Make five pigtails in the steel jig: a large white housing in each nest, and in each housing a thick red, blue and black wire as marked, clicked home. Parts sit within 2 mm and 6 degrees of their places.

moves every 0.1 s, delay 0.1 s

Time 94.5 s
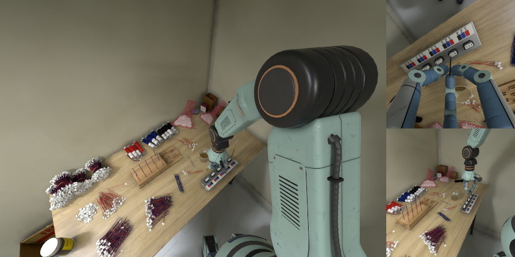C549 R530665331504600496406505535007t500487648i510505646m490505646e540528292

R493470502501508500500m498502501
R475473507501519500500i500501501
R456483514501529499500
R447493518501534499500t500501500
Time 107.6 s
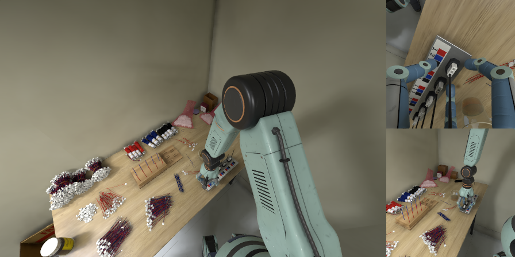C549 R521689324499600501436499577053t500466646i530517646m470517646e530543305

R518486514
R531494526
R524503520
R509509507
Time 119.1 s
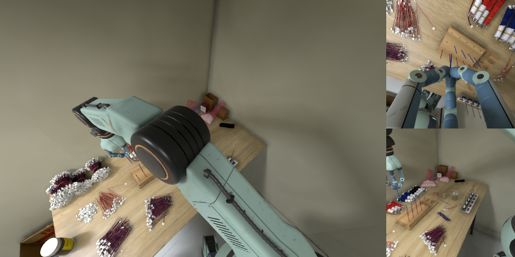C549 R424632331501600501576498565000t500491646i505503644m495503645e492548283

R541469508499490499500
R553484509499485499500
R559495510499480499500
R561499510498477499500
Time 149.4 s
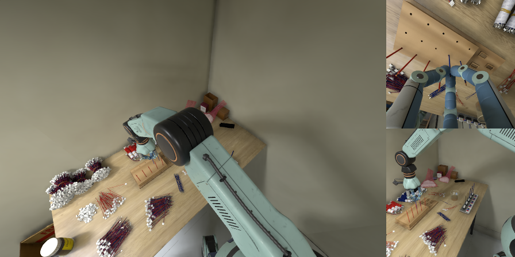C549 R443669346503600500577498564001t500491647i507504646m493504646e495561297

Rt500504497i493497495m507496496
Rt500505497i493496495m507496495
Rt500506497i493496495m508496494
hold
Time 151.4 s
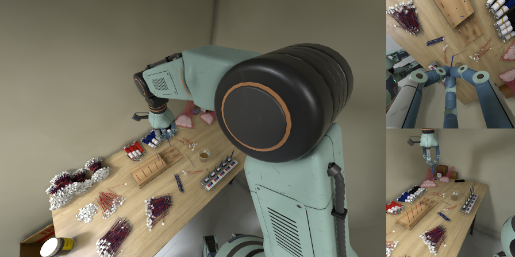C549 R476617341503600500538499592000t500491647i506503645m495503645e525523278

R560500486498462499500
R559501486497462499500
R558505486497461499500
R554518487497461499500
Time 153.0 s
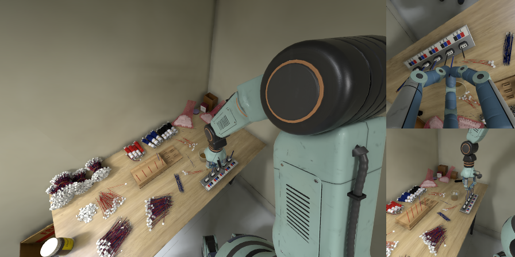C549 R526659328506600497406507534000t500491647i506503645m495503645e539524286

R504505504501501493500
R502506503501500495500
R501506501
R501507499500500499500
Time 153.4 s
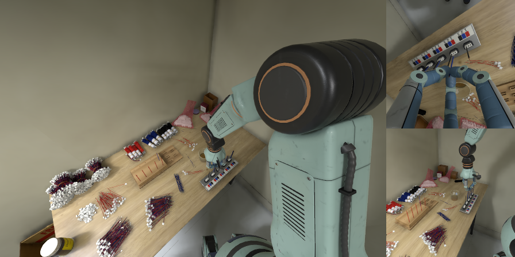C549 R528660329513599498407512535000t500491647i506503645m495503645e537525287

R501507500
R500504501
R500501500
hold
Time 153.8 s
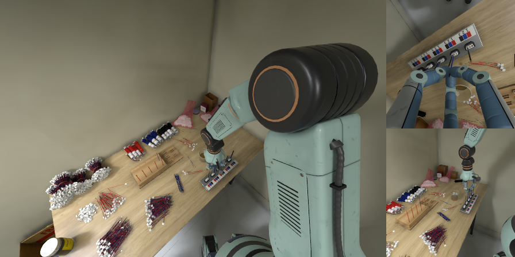C549 R528663329514599498407513535000t500491647i506503645m495503645e536527289

hold
hold
R500503500
R500506500
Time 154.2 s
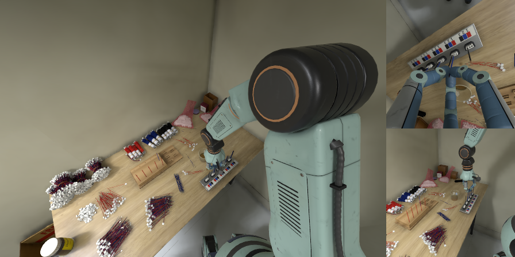C549 R528663329514599498407513535000t500491647i506503645m495503645e536527289

R500507500
R500506500
R500505500
Rt500501500i500500501m499500501
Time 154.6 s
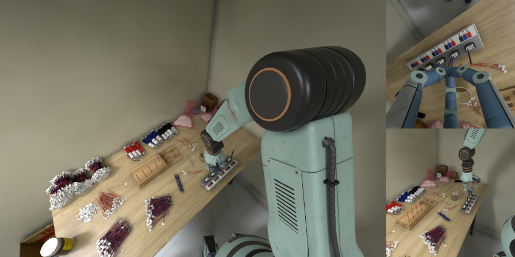C549 R528666329514599498407513535000t500491647i505503644m495503644e536528291

Rt500502500i500500502m499500502
Ri499499501
hold
Rt500500499i499499499m501499499
Rt500498500i501500499m500500499
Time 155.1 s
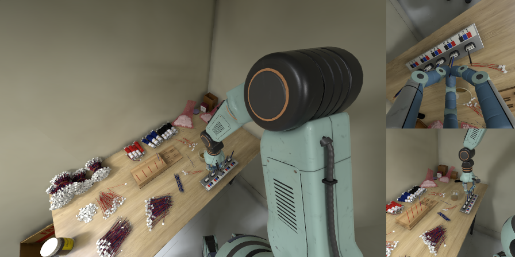C549 R528666329514599498407513535000t500491647i506504646m493504647e535528291

Rt500496500i503502499m498501499
Rt500495500i505503499m496503499
R500498500i504502500m496502500
R500493500500501500500i503502501m497502501
R498481500501504500500i502501501m498501501
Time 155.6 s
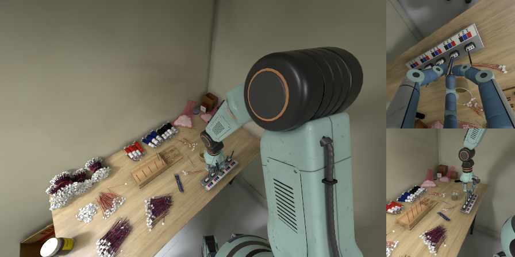C549 R528666329514599498407513535009t500486647i510506645m490506645e536528291

R492470502501508500500m498501501
R475470506502519501500
R459476511504529502500
R451484514504535502500t500500499
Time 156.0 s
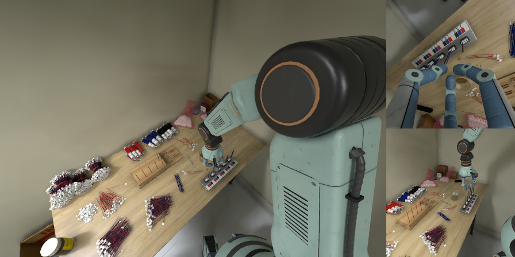C549 R523655331512599499414512550012t500485647i512507646m488507646e536523285

R451491514504536502500
R453496513504536502500
R455498512504536502500
R456499513503536502500
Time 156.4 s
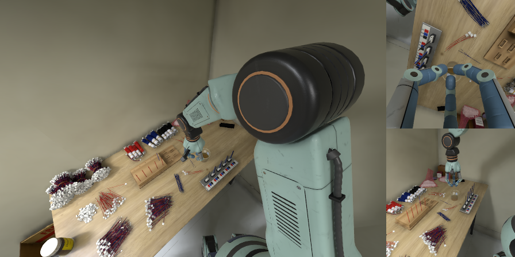C549 R502650336509600499452505587012t500485646i512507646m488507647e528526286

R456500513503537503500
R456501513503537503500
R456502512503536503500
R454503512503536503500
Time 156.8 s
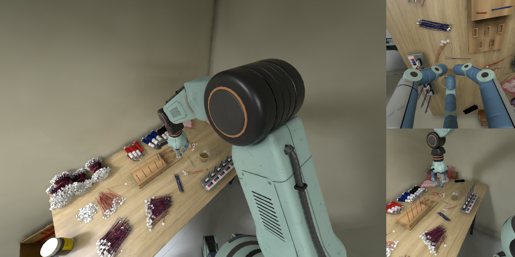C549 R482650342506600499505501600012t500485646i512507646m488507647e519533289

R453505513502536502500
R453508514501534502500
R455512513502532503500
R467517510502525502500
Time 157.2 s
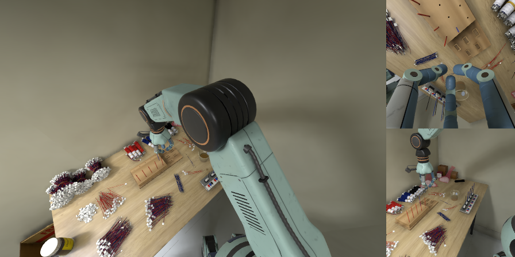C549 R461652348503600499556499583012t500485646i512507646m488507647e509543294

R479519506501517502500
R491512503501509502500
hold
hold
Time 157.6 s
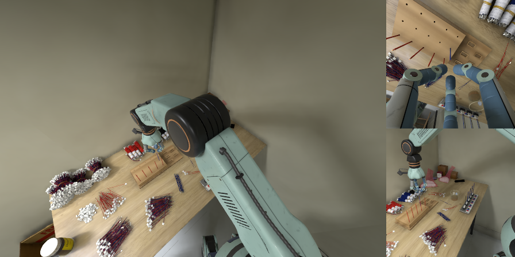C549 R451658351500600500577500564012t500485646i512507646m488507647e503552297

R500500500
hold
R498504500500500499500
R496510500501500497500
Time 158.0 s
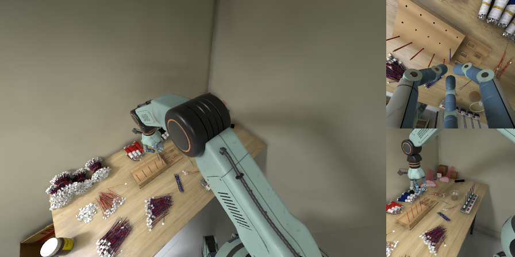C549 R451658351500600501577500564012t500485646i512507646m488507647e503552297

R496517500502499496500
R498523500
R500523500
R501516501
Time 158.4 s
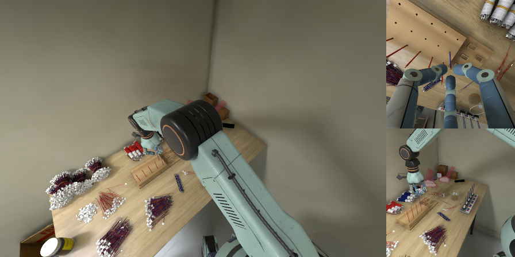C549 R449667351504600502576496565012t500485646i512507646m488507647e499558298

R501508501
R500503500
hold
hold
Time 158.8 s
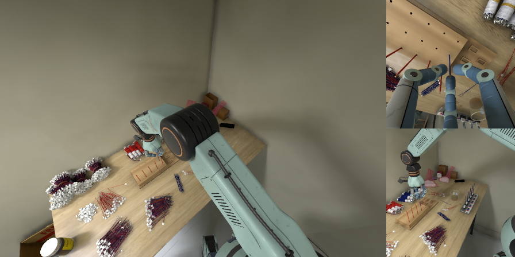C549 R450670351504600502576496565012t500485646i512507646m488507647e498560299

hold
Rt500507500i493496499m507496499
hold
hold
Rt500502500
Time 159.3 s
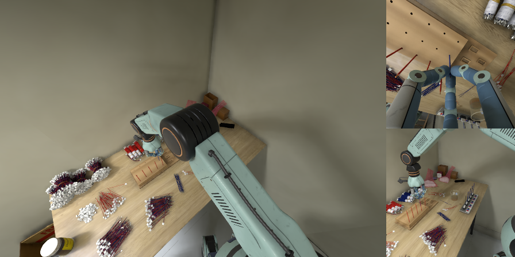C549 R449670351504600502576496565001t500491646i507504646m493504646e498560299

Rt500502500i497498499m503498498
Rt500503500i496498499m505497498
Rt500504499i495497498m506496496
Rt500505498i494497497m507496496
Rt500506497i493497496m507495495
Rt500506496i493496495m508495494
hold
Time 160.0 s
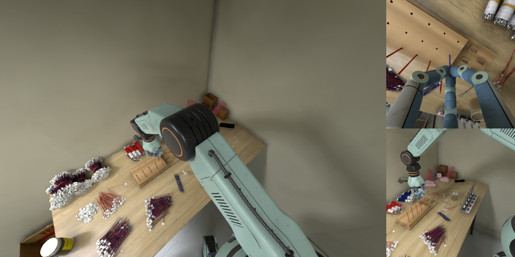C549 R449670351504600502576496565000t500492647i506504646m494503646e498560299

hold
R500488500
R501475500500499500500
R507465497500494500500
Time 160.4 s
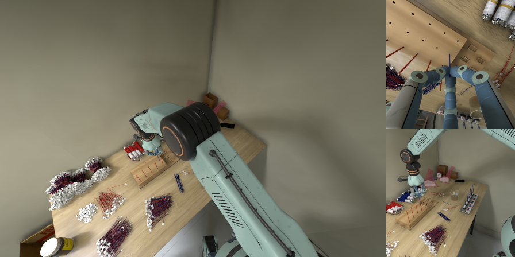C549 R450666351503600503576496565000t500491647i506503645m495503645e499558298

R516461493499487499500
R529470487498477499500
R539484482498468498500
R542493481497464498500
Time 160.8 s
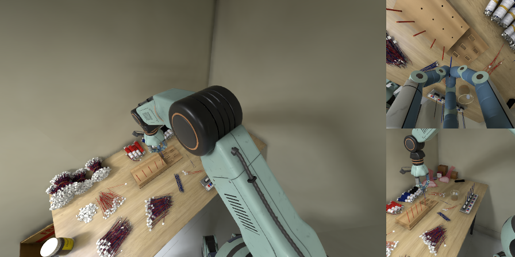C549 R459653347504600502556496583000t500491647i506503645m495503645e506545294

R540496482497464498500
R539498483497464499500
R538499484497465499500
R537499484497464498500
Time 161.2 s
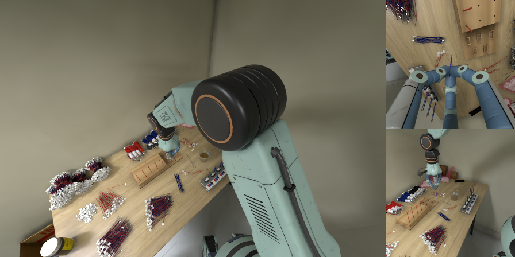C549 R477651339504600502505498600000t500491647i506503645m495503645e516534289

R537499483497464498500
R537500483497464498500
R538501484497464499500
R539502483496464499500
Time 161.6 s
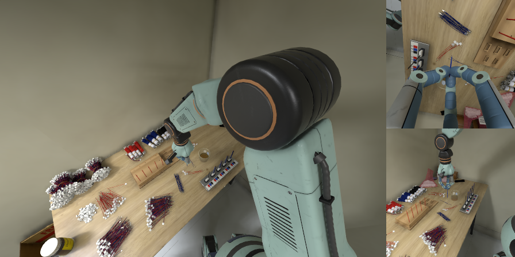C549 R493651332506600501452502587000t500491647i506503645m495503645e524526284

R540503482496464499500
R542505481497465499500
R540508482497468499500
R528514487498478499500
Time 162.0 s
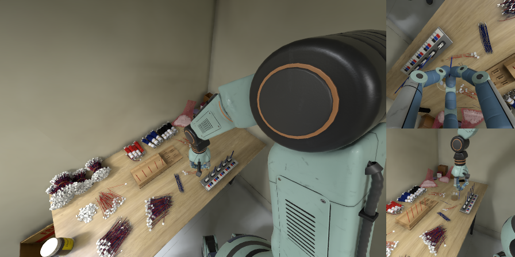C549 R511653323507600500414506551000t500491647i506503645m495503645e533521280

R515519493498487499500
R505514497
R501504500500499499500
R500500500
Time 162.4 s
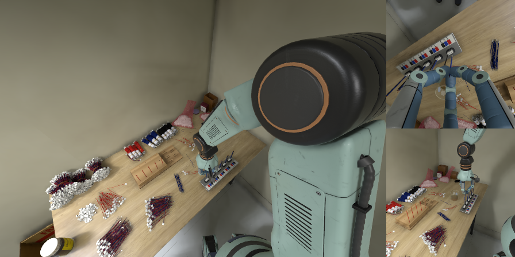C549 R517659320508600499407507535000t500491647i506503645m495503645e534522282

hold
hold
R502502502498500499500
R505504504496500498500
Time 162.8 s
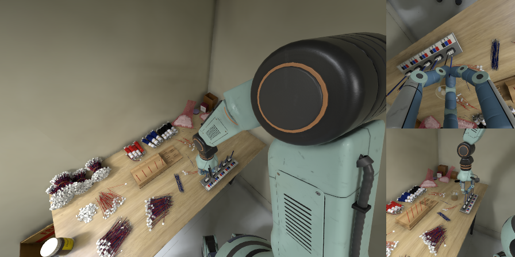C549 R517659321508600499407508535000t500491647i506503645m495503645e534522282

R504506503
R502506501499500499500
R500507500
R500507500
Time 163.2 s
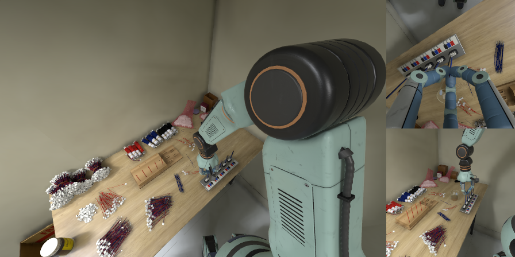C549 R519662322510599496407511535000t500491647i506503645m495503645e533524285

hold
R500501500
hold
hold
R500503500
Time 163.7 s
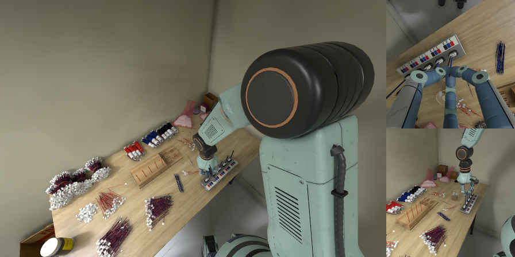C549 R519663322510599496407511535000t500491647i506503645m495503645e533526287

R500506501
R500507501
R500506500
Rt500501500i500500501m500500501
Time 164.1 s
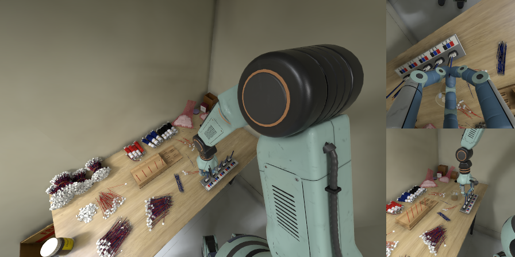C549 R518665322510599496407511535000t500491647i505503645m495503644e532527288

Rt500502500m499500502
Rm499500502
Rt500504499i498499499
R500501500m501499500
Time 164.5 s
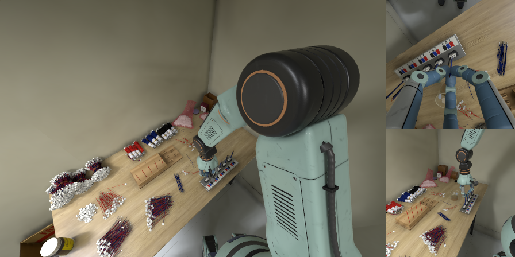C549 R519666322510599496407511535000t500491647i507504647m493504647e532527289

Rt500501500i499499500
Rt500498500i501500500m500500499
Rt500496500i503501500m498501499
Rt500494500i505503500m495503500
Rt500484499i515508500m485508500
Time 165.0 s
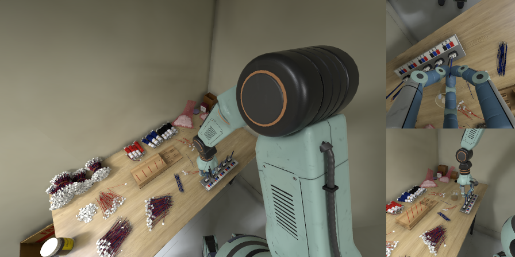C549 R519666322510599496407511535002t500490647i507504647m493504646e532527289

Rt500480499i521512500m479512500
Rt500481499
Rt500489500
hold
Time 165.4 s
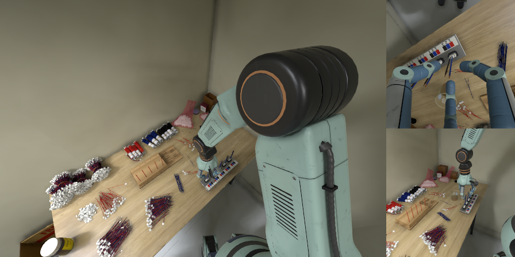C549 R519666322510599496407511535043t500470647i525515646m475515646e532527289

Rt500499500i502501500
hold
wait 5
R501506501500503501500
R502514501501507501500
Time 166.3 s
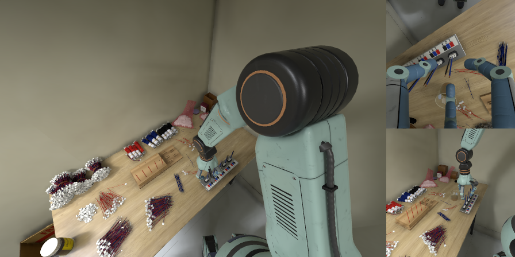C549 R519666322510599496407511535053t500465647i530517646m470517646e532527289

R502516501502511502500
R502515500503515503500
R501514500503517503500
R501514499502518503500
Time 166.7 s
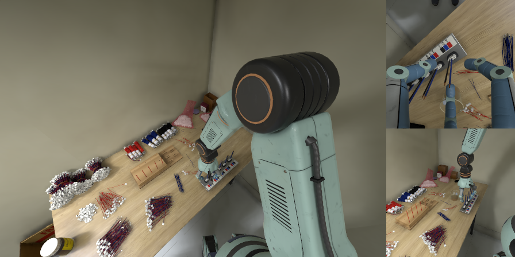C549 R519672322507600497413507550053t500465647i530517646m470517646e532531293

R501515500502518503500
R500515500503517503500
R500517500502513502500
R500519500501509502500
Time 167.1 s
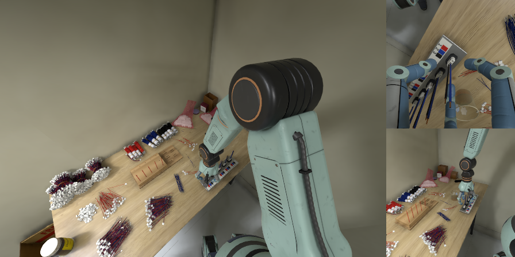C549 R519679322502600499430502571053t500465647i530517647m470517646e531535297

R500517500501505501500
R500514500
R500514500
R500515500
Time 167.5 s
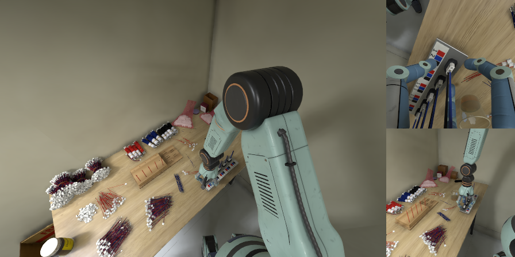C549 R519686322500600500436500577053t500465647i530517647m470517646e530540302

R500511499
R500508500
hold
hold
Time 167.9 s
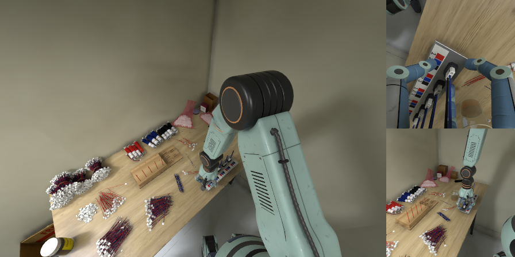C549 R519689322500600501436500577053t500465647i530517646m470517646e529543304

R500493500
R503484502
R518486515
R531493526
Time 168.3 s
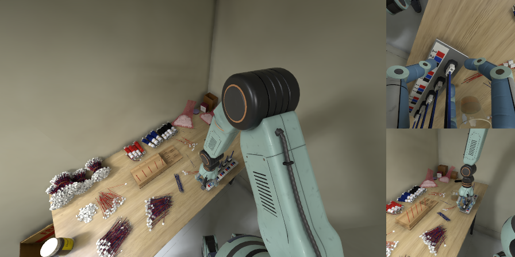C549 R520686322500600501436500577053t500465647i530517647m470517646e531540302

R523503520
R508510508
R500514500500500500500
R499514500
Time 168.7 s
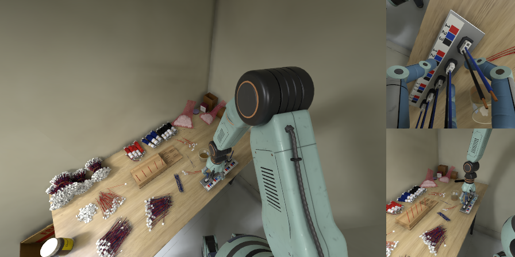C549 R528686330500600500436500577053t500465647i530517647m470517646e536541305

R501512499
hold
hold
hold
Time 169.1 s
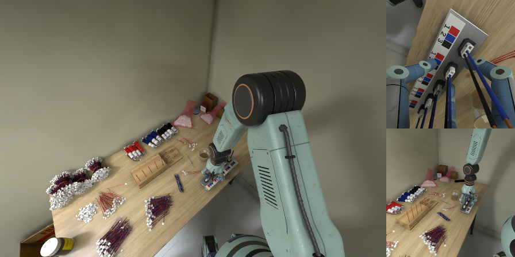C549 R528689330500600500436499577053t500465647i530517647m470517646e536544307

R500493500
R501484501
R508485508
R517493514
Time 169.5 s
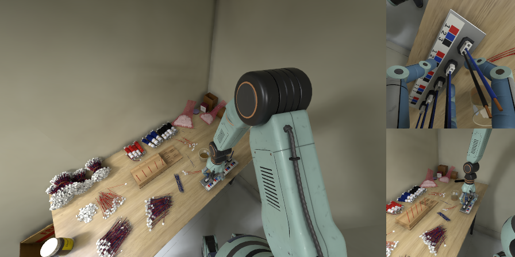C549 R529686330500600500436500577053t500465647i530517647m470517646e537541304

R521498517
R519501517
R511505510
R504510503
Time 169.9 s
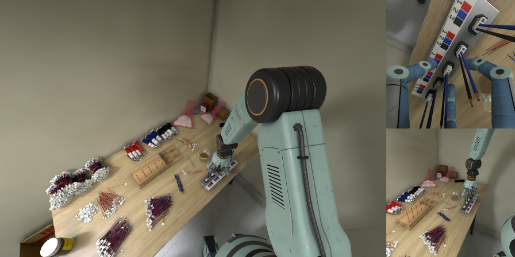C549 R537684337500600500436500577053t500465647i530517647m470517646e543541305

R501514501
R500515500
R500511499
hold
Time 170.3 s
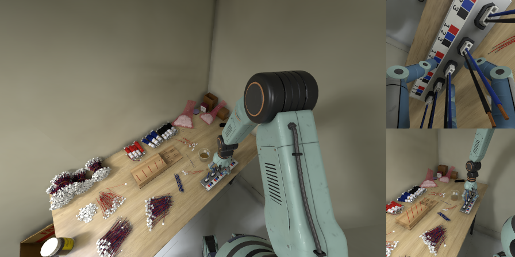C549 R538688338500600500436499577053t500465647i530517647m470517646e543545309

hold
hold
R499494499
R502484502
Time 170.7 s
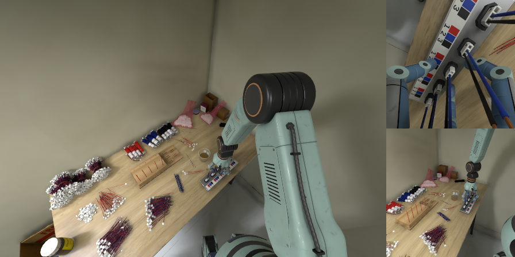C549 R538689338500600500436500577053t500465647i530517647m470517646e543545309

R518485515
R531493526
R524504519
R508510507
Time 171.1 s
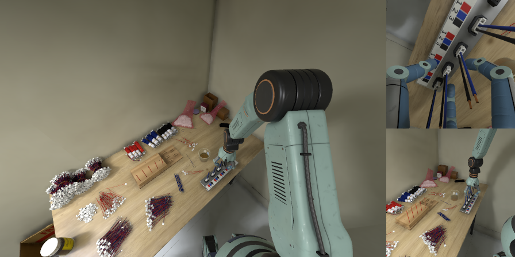C549 R546684345500600500436500577053t500465647i530517647m470517646e548543308

R500514501
R500515499
R500511499
R500509499
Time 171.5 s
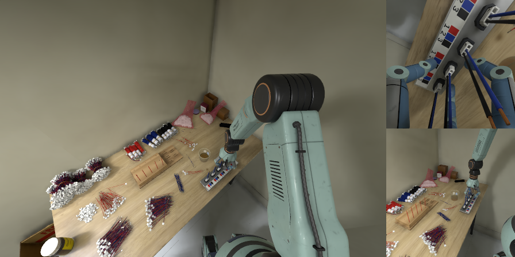C549 R547689346500600500436500577053t500465647i530517647m470517646e549546311

hold
hold
R500494499
R503484502
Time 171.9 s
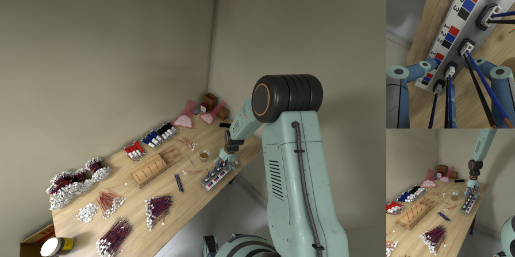C549 R547689345500600500436500577053t500465647i530517647m470517646e549547311

R517486515
R530494526
R524504519
R509510507
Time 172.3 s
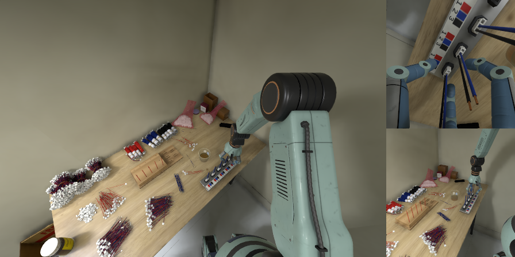C549 R556684352500600500436500577053t500465647i530517647m470517646e553546310

R500514501
R499514500
R500512499
hold
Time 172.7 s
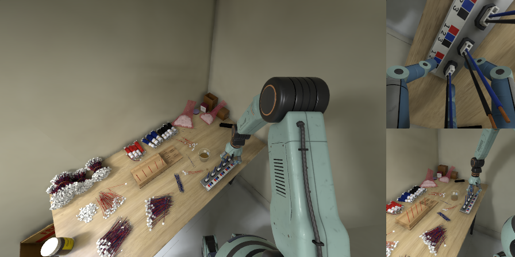C549 R557689353500600500436500577053t500465647i530517647m470517646e555549313

hold
hold
R499489500t500512500i490494500m510494500
R499471500
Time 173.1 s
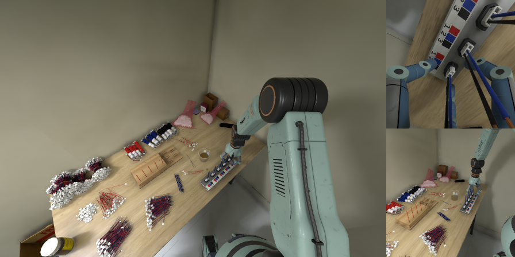C549 R557689353500600500436500577052t500466647i530517647m470517646e555550313

R500453500t500512500i489494500m510494500
R498444498t500511500i489494500m511494500
R489445497499504500500t500506498i493496497m507496497
R477454494499508500500t500504500i496498500m503498500
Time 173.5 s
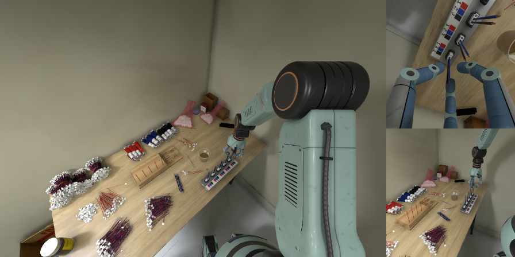C549 R555668353500600501437499577021t500482647i516509647m483509647e554537303

R460469490499513500500t500506498i493496497m507496497
R447482487500517500500t500513494i484491491m516491491
R441490485500519500500t500502499i497498499m503499499
R441494484499520500500t500506497i493496496m507496496
